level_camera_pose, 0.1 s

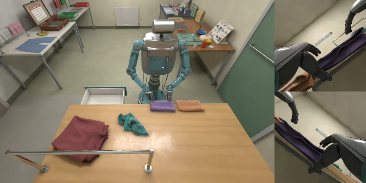R 147 1001 826, 17 35 -92, 6 -94 -34, 90, tips 15 -6 125, 22 100 126, 4 99 126. L 317 993 826, -16 34 -93, 6 94 33, 86, tips 15 4 124, 22 -97 125, 4 -97 126. Base. Camera 1793, 0 72 70, 100 1 0
R537750456517535408506406466090t500500500i500500500m500500500 L579748457484534407506594533086t500500500i500500500m500500500 B500500500

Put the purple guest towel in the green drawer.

R537750453517535408506406466090 L579748453484534407506594533086t500499500
